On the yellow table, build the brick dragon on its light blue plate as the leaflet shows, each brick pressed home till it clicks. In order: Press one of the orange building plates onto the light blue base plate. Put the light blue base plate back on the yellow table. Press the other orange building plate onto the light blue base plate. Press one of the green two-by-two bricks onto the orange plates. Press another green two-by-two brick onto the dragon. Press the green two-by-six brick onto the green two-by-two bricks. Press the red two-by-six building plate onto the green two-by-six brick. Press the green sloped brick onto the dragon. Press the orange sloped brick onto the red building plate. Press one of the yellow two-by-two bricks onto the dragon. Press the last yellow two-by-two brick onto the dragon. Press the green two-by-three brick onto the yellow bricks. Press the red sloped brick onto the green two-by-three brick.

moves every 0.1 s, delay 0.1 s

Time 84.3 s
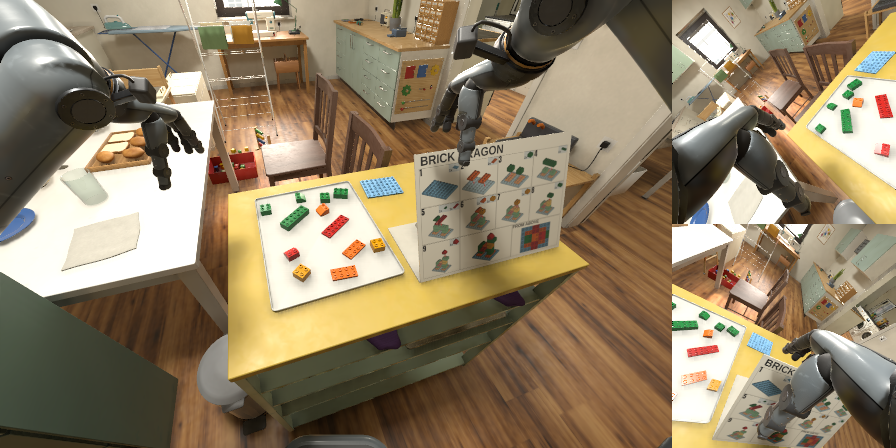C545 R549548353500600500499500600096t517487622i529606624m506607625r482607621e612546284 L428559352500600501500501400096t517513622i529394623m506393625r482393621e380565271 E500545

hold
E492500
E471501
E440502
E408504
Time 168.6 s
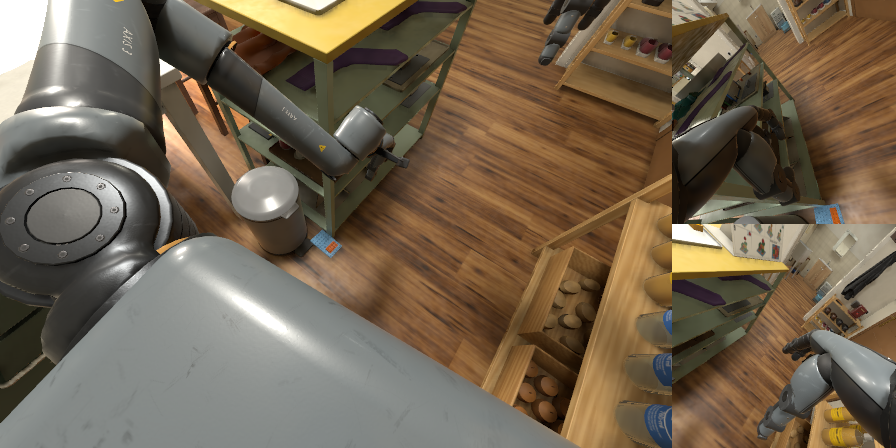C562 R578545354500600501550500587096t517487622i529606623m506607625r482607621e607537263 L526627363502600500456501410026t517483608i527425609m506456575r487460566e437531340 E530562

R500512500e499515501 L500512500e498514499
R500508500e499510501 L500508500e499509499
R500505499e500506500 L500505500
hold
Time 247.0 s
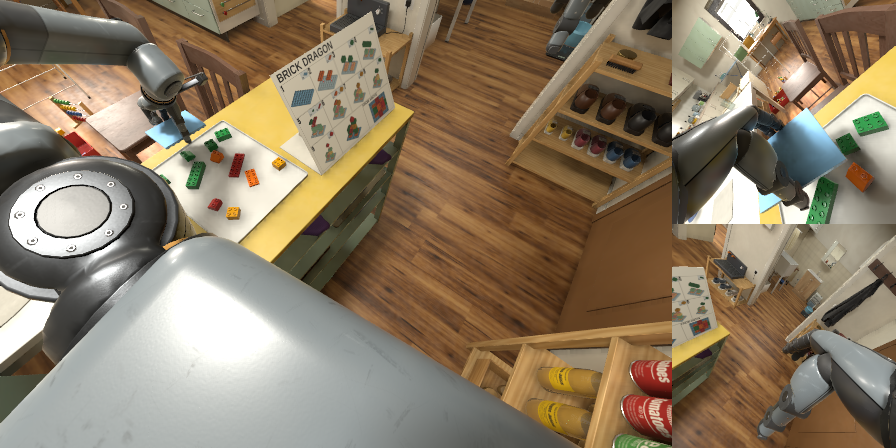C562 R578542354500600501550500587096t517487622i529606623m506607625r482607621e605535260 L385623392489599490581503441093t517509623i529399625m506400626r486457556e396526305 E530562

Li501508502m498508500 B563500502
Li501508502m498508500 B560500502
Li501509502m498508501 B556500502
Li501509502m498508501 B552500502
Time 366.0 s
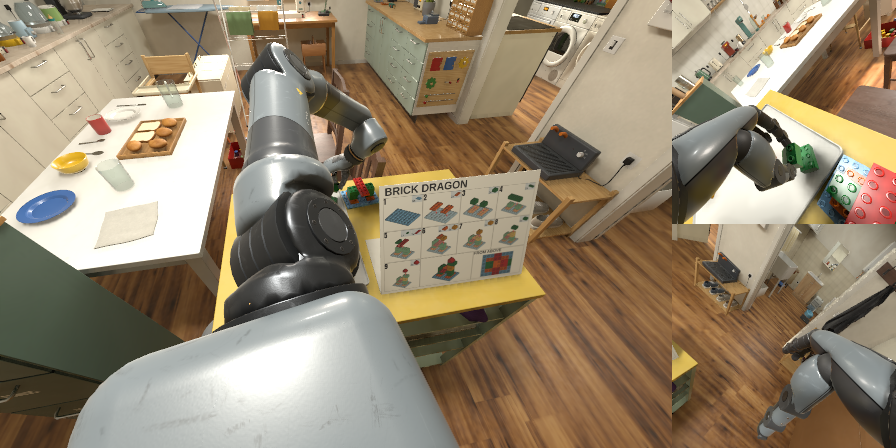C549 R636546271500600501594500533096t517487622i529606623m506607625r482607621e599539183 L499637417500600500598500478013t515474623i525434624m506455564r486457556e476538358 E571549

L522497510500533499500
L521499510500532499500
L520501510500532500500
L517505508500527500500
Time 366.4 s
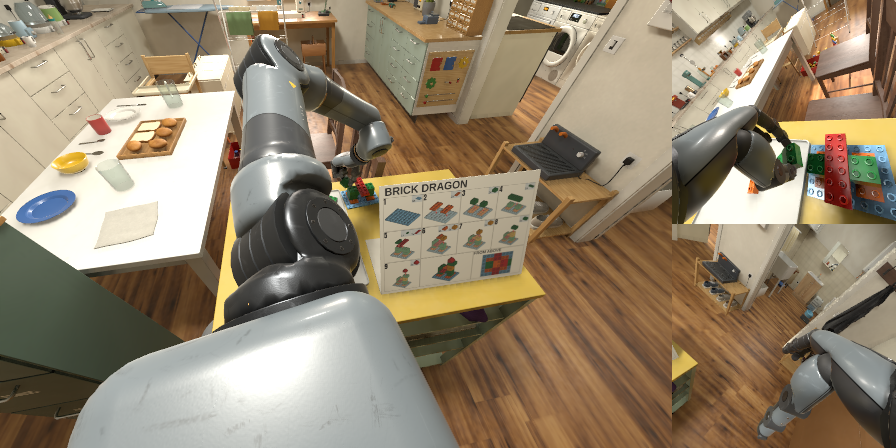C549 R636546271500600501594500533096t517487622i529606623m506607625r482607621e599539183 L508636422500600500575500434013t515474623i525434624m506455564r486457556e474536357 E571549

L510509504500518499500
L504509502500510499500
L501505500
hold
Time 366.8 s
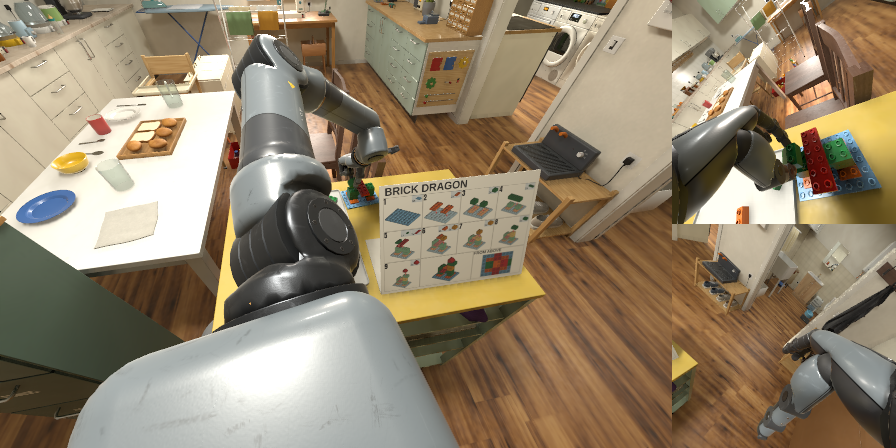C549 R636546271500600501594500533096t517487622i529606623m506607625r482607621e599539183 L513639425500600500552500415013t515474623i525434624m506455564r486457556e474536357 E571549

hold
hold
L500503500500498500500t508472490i498527489
L500506500500497500500
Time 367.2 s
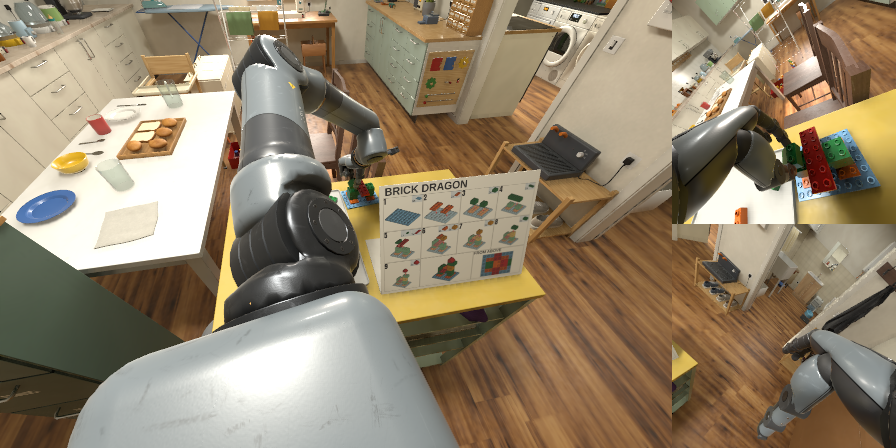C549 R636546271500600501594500533096t517487622i529606623m506607625r482607621e599539183 L513639425500600500552500414013t515474623i525434624m506455564r486457556e474536357 E571549

L500506500
L499504500
L500503499
L500503499
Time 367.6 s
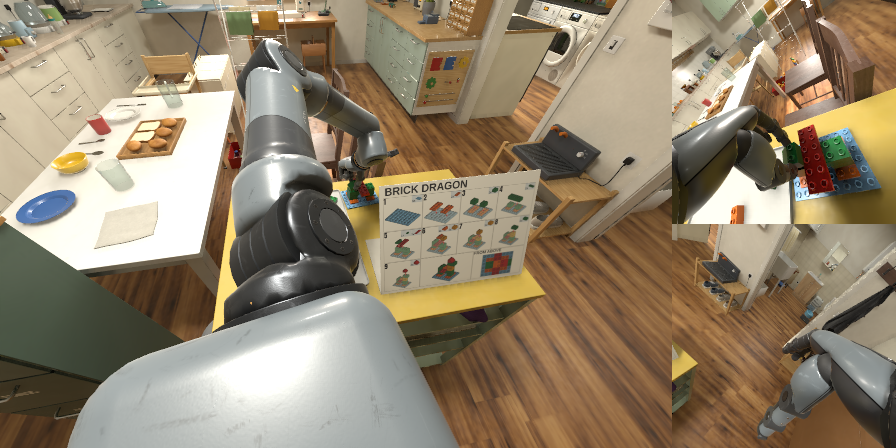C549 R636546271500600501594500533096t517487622i529606623m506607625r482607621e599539183 L513641425500600500554500416014t517474623i525434624m506455564r486457556e475537357 E571549

L500504500
L500505500
L501505500
hold
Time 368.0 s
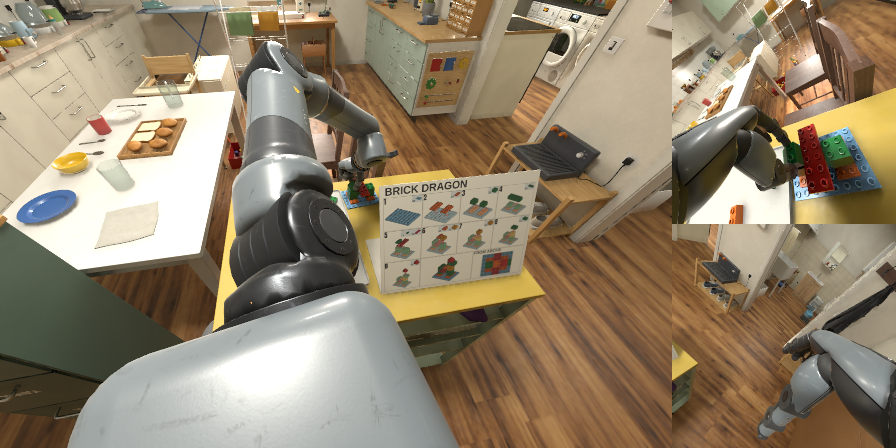C549 R636546271500600501594499533096t517487622i529606623m506607625r482607621e599539184 L513642425500600500554500416014t517474623i525433624m506455564r486457556e476538358 E571549

hold
L500502500
L500500500
L501500500499503501500t505472491
L501500499500506501500
L500503498
